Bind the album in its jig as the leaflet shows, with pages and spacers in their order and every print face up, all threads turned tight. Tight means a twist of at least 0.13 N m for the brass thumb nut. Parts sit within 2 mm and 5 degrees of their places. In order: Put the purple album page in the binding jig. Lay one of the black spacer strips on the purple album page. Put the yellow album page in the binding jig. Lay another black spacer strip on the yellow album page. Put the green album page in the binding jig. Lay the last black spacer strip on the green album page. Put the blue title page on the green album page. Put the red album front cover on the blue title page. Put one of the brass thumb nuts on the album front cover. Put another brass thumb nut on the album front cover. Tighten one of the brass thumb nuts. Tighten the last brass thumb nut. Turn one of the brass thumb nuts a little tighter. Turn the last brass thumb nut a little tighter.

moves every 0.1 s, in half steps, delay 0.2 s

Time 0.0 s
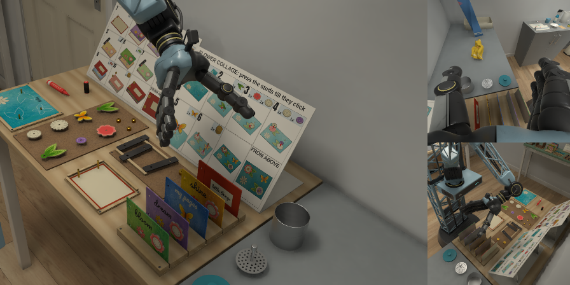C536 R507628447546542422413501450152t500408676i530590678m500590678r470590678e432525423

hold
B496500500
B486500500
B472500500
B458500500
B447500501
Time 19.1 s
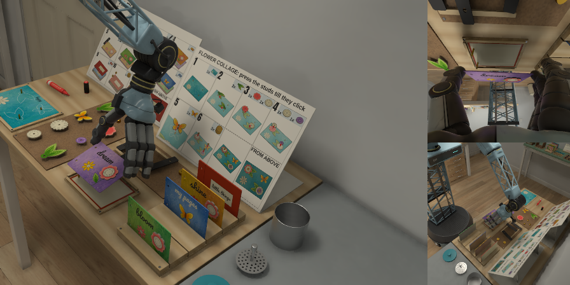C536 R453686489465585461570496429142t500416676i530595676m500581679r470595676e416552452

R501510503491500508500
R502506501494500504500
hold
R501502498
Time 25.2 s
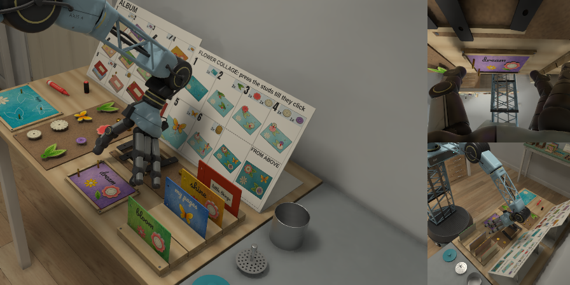C536 R454693490456578455569497428134t500420676i530624657m500577678r470621660e419572452

R522488511510502489500t500506500m500489500
R527494513511504485500t500506500m500489500
R532498517513504481500t500507500m500489501
R534502518514504482500t500508500m500489500
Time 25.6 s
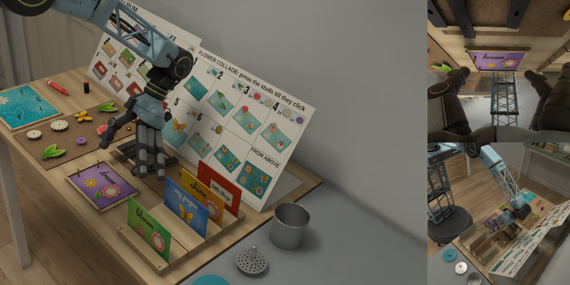C536 R458690493462584461568497427113t500427676i530624657m500564678r470621660e419565452

R536504518514504482500t500509500m500489500
R538504519514504482500t500509500m500488499
R534504520515502480500t500509500m500488494
R532506519513504479500t500509500m500488489
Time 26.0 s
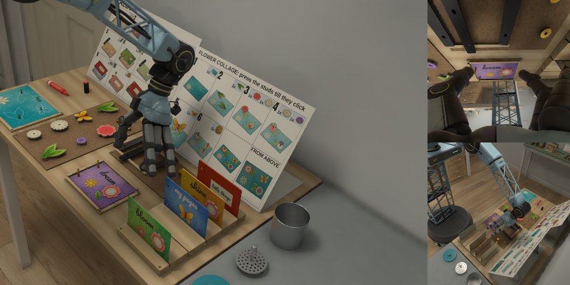C536 R465691497471591470565495424092t500436676i530624657m500551678r470621660e419560451

R529502516513504479500t500509500m500489485
R527504513513504481500t500509500m500490488
R523504512513502481500t500509498m500490492
R520504511513504479500t500510493m500490497
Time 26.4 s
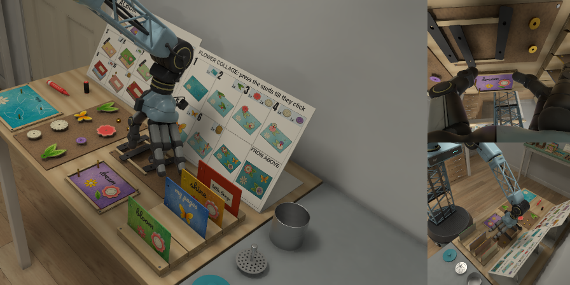C536 R472692500483596479563494422066t500446676i530624657m500535663r470621660e417555451

R516502509513504479500t500511488m500494499
R513500506513504481500t500511485m500495500
R511500506512502483500t500511487m500495500
R509502505509502484500t500510492
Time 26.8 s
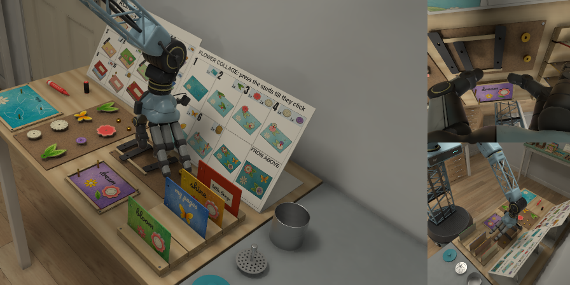C536 R476693502496599488560493420044t500459666i530624657m500526660r470621660e414548452

R505502504506502487500t500508497
R503500503505502491500t500506500
Rt500505501
Rt500506501
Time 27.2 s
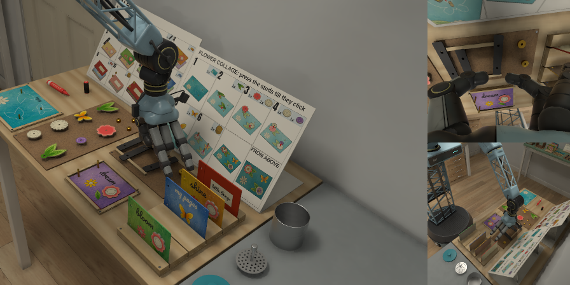C536 R477693503504600493558492419029t500470657i530624657m500522660r470621660e411544452

Rt500503499i500499501m500496498r500503497
Rt500501500i500500499m500499500r500504496
hold
Rt500503499i500498502m500496499r500503498
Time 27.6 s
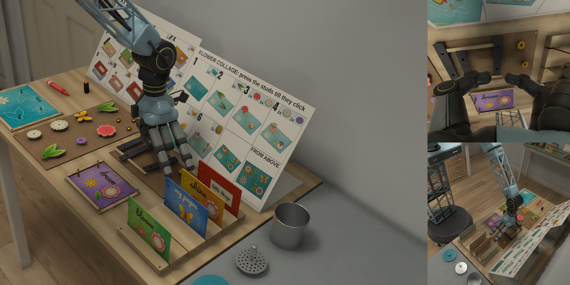C536 R477693503505600493558492419024t500474658i530624657m500521659r470620661e411544452

Rt500502500i500501499m500501500r500505496
hold
Ri500501499m500503501
hold
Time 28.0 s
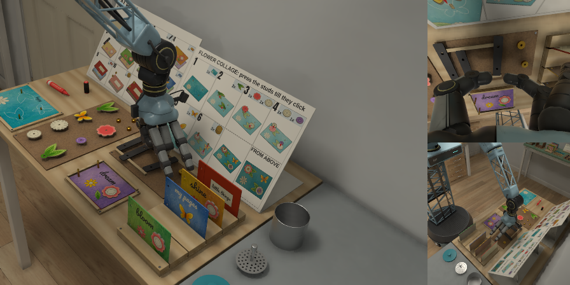C536 R477693503505600493558492419021t500476658i530623658m500520659r470624658e411544452

hold
R502526501
R506550502
R506560502
R503546503
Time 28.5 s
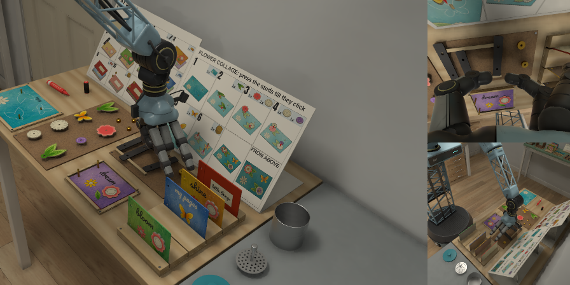C536 R477696503505600493558492419023t500476658i530625657m500522660r470623658e412548453

R500530500
R500522500
R500512500
hold
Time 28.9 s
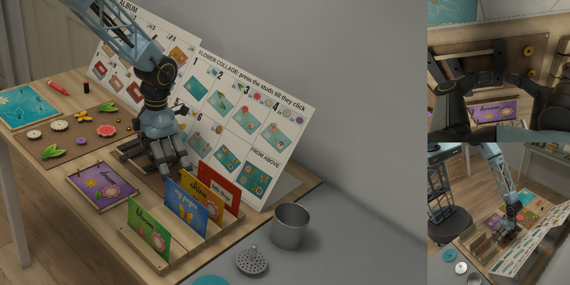C536 R478705504505600493558492419023t500476658i530625657m500522660r470623658e413555454

hold
R500500500
hold
R500500500498502499500t500504500m500497500
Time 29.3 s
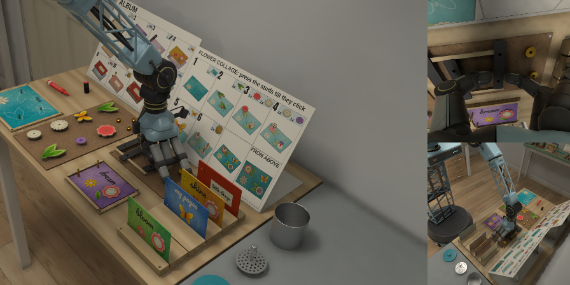C536 R478706504505600493558492419023t500476658i530625657m500522660r470623658e413555454

Rt500506500m500495500
R500500500500500500500
R501500498t500504500m500495500
Rt500498500m500499500
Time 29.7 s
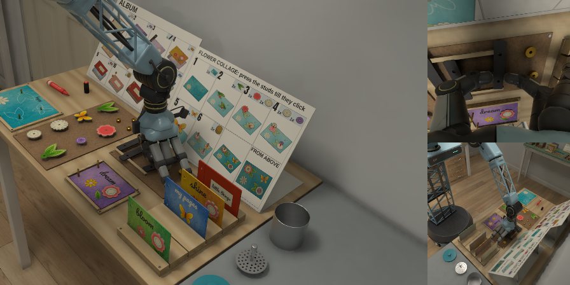C536 R478706504505600492557491418018t500478658i530625657m500520660r470623658e413555455

Rt500500499i500497503m500497498r500499500
Ri500494505r500497502
Rt500502499i500493506m500497499r500496503
Ri500492506r500498501
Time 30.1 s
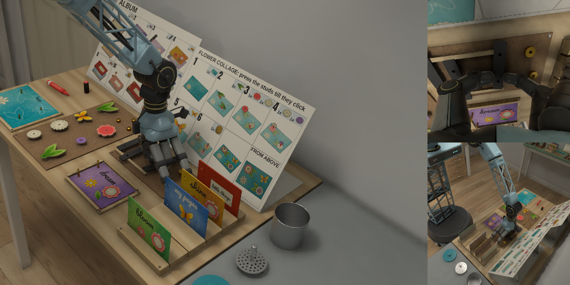C536 R478706504505600493557491419015t500479658i530624658m500517660r470621660e413555454

Ri500492506r500501499
Ri500493505
R500498500r500504497
R500486500e504488495
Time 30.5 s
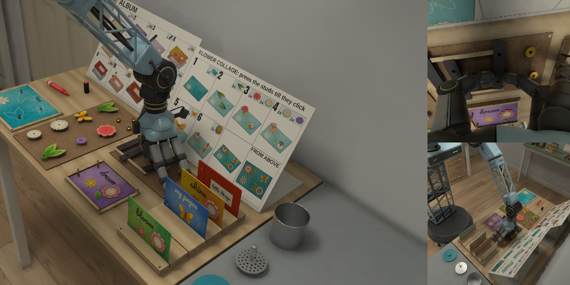C536 R478706504505600493557491419015t500479658i530614665m500517660r470613667e413555454

R500472500
R498456499
R486450498
R457458496500498500500
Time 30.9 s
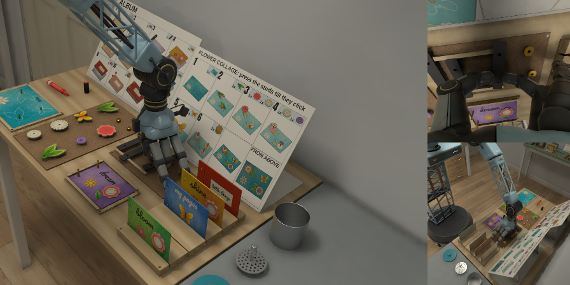C536 R478702504505600493557491419014t500479658i530611667m500517660r470615665e413551453

R428472495498496499500
R403488493498492499500
R395496493498490499500
R394500490497490501500
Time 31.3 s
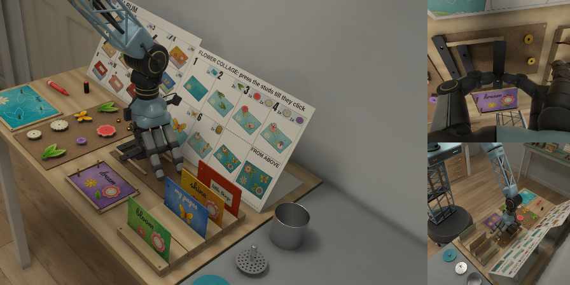C536 R468695503505600493559491420014t500479658i530611667m500517660r470615665e405539455

R398498491496490501500
R408498493496490499500
R420500495498490499500
R441498495498492499500
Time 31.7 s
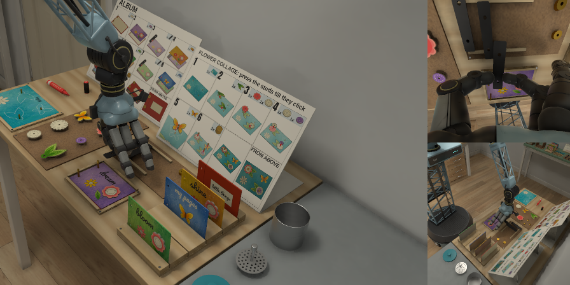C536 R447695501506599492565490424014t500479658i530611667m500517660r470615665e393531458

R457500496497494501500
R473500498498494499500
R485500499
R494498500500498500500
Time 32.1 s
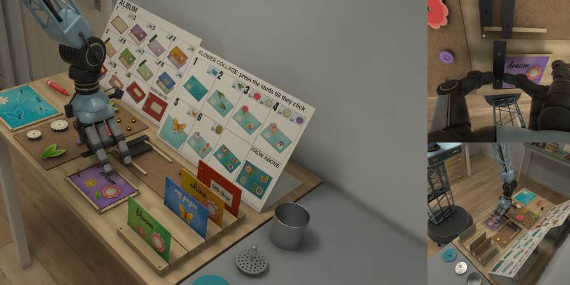C536 R436695501507599491568489428014t500479658i530611667m500517660r470615665e387529460

hold
hold
hold
hold
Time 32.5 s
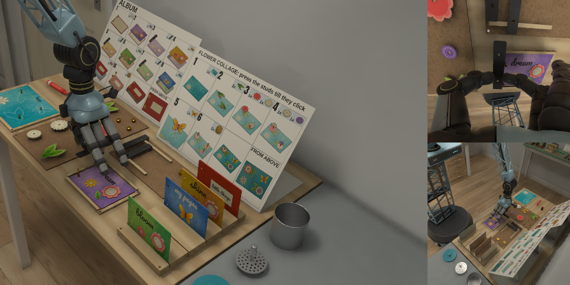C536 R434694501508599491570488429014t500479658i530611667m500517660r470615665e386528460

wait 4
R495508477501500503500
R490516459503500503500
R488520448504502506500e535488478
R487518456e534492480
R493518470503502503500e525500487
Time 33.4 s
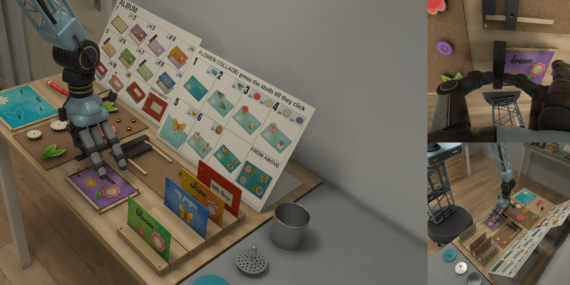C536 R433697496506600493570490429014t500479658i530611667m500517660r470615665e390527458

R496518488e511508497
R499516497e505514504
R500516500e504514506
R500516500e504514506
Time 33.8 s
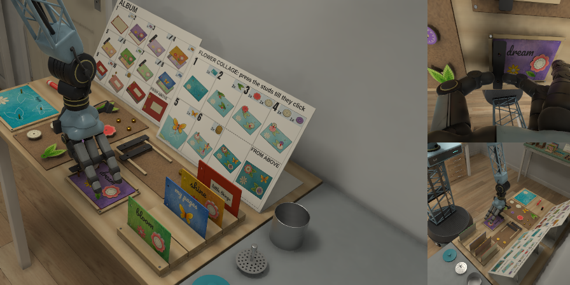C536 R432700491504600495569493428014t500479658i530611667m500517660r470615665e393528456

R500516500e505514504
R500516500
R500512500
R500508500
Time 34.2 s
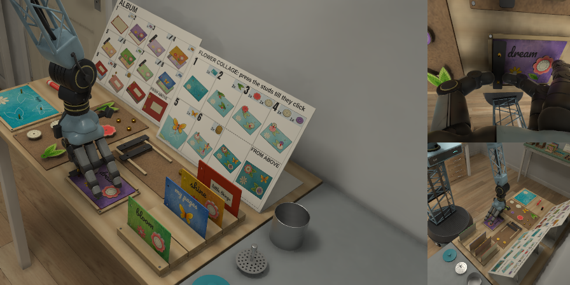C536 R432704490504600494569493428014t500479658i530611667m500517660r470615665e394531457

hold
hold
hold
hold
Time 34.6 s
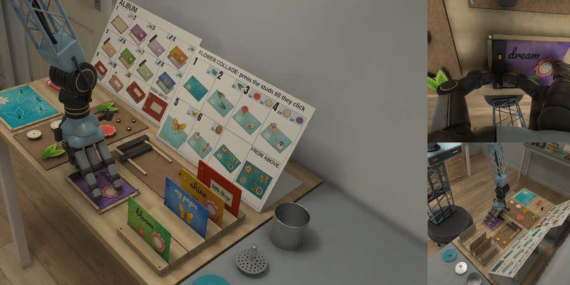C536 R432705490504600494569493428014t500479658i530611667m500517660r470615665e394531458

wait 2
Rt500501499m500498499r500501499
Rt500500499m500499500r500501500
Rt500499500m500501500
Rr500501499
Rt500498500m500502500r500500501
Rt500497500i500506496m500504500r500505496
Rt500498500i500510493r500506495
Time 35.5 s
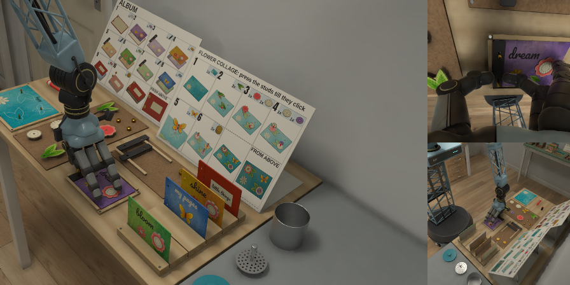C536 R432705490504600494569493428016t500479658i530611667m500518660r470615665e394531458

Ri500510492r500505496
Ri500507494
Ri500503497r500505496
Ri500503497r500505495
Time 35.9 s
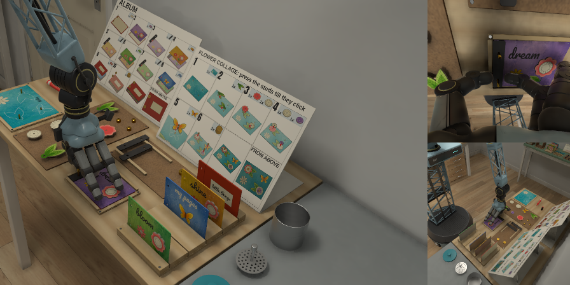C536 R432705490504600494569493428021t500477658i530621661m500521660r470618663e394531458

hold
Rr500504496
Ri500503497
Ri500503497r500505496
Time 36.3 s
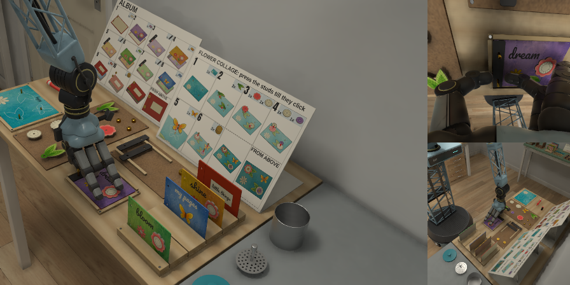C536 R432705490504600494569493428022t500476658i530618663m500521660r470620661e394531458

R500496500t500499500i500503497m500502500r500505496
R500476500t500495500m500505500r500505496
R503452499501500498500t500492500i500505496m500508500r500502498
R508430496506498494500t500489500i500506495m500510500
R515422492512498489500t500488503m500511503
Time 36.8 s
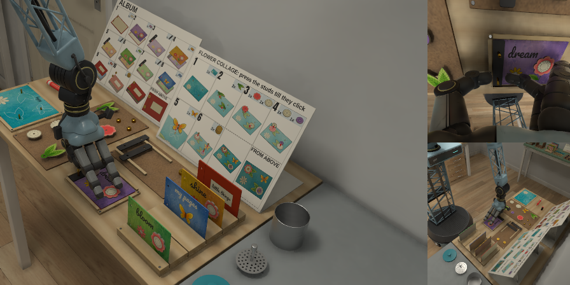C536 R432701490505600495569493428029t500473658i530616665m500525660r470624657e393528456

R523418489518500485500t500487509i500505496m500512508
R526418485521500482500t500489513i500505496m500510512
R528418486524498478500t500488515i500505496m500507512
R531424483524498478500t500488511i500503497m500511510
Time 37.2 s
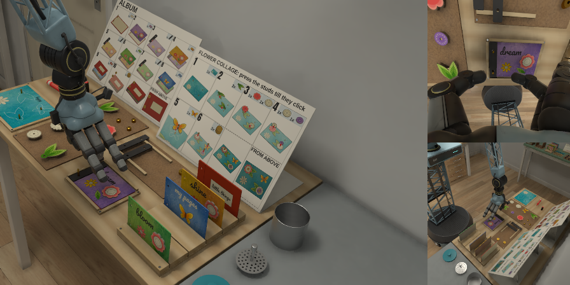C536 R435686489513599504569494428053t500461663i530620661m500538666r470625657e390516451

R539434477524500478500t500488506m500512506
R549446468521500480500t500488502m500513503
R560466459521498480500t500489500m500512501
R569482451521498482500t500489499m500512500e552488456
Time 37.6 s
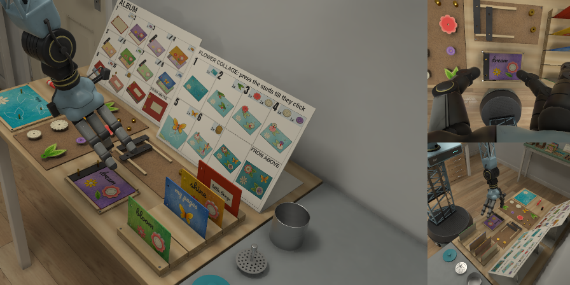C536 R444670485529593522569496428085t500444677i530624658m500553678r470625657e388500439

R572498448520500484500t500489499m500512500e564504460
R572504448518500485500t500489500m500512500
R571508444518500485500t500487500m500512500
R573508444518498485500t500489500m500512500
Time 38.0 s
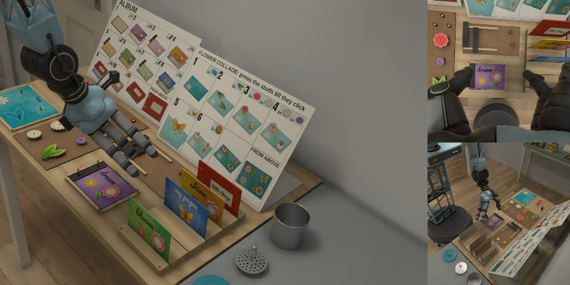C536 R458668475539585534569497428112t500432676i530624657m500567678r470625657e400499431

R573508444518500485500t500488500m500512500
R573508446518500483500t500487500m500511500e571532462
R572508448520500484500m500511500e571536462
R571510445520498485500t500491500m500508499e570540460
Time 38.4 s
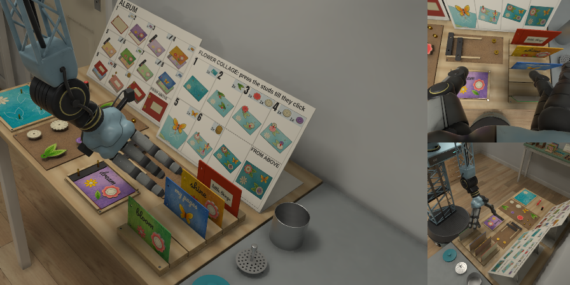C536 R473669464548576544569498428141t500418676i530624657m500582678r470625657e415504422

R570508447518498485500t500493500m500505500
R565508450515500486500m500502500
R556506459515500488500
R545506466511500491500
